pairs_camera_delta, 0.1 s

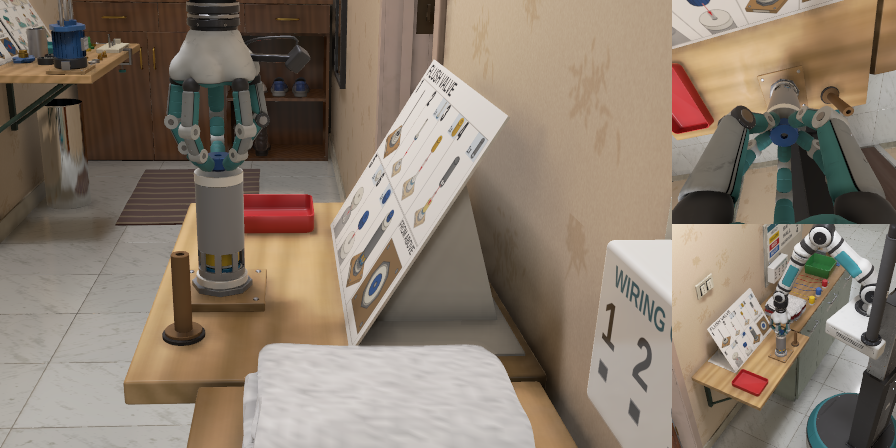R -141 -82 947, -1 94 33, -89 14 -43, 29, tips 0 -22 147, 21 -7 146, 13 18 146, -13 19 146, -21 -7 147. Camera 1157, 2 -94 -33

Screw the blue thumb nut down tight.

position x=-1 y=+0 z=-1 rotation rx=+0.1 ry=-5.2 rz=-1.7 grip=+1 thumb thumb_x=+0 thumb_y=-1 thumb_z=+0 index index_x=+1 index_y=+0 index_z=+0 middle middle_x=+0 middle_y=+1 middle_z=+0 ring ring_x=+0 ring_y=+1 ring_z=+0 little little_x=-1 little_y=+0 little_z=+0
